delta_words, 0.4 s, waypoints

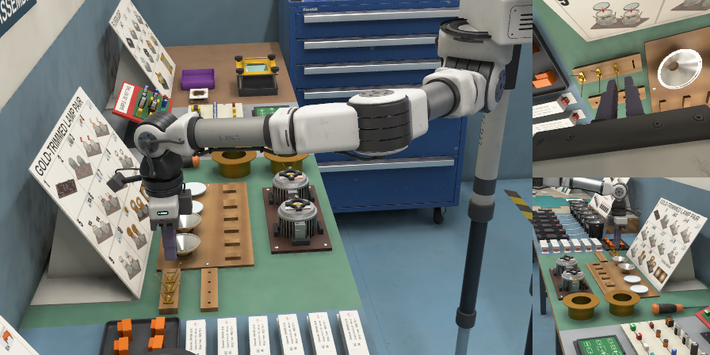R -186 665 1094, 1 100 1, -7 -1 100, 12. Base. Camera 741, -1 43 90, 100 2 0

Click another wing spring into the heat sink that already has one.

R left 6 down 5 near 9 tipaway 0 B500500500
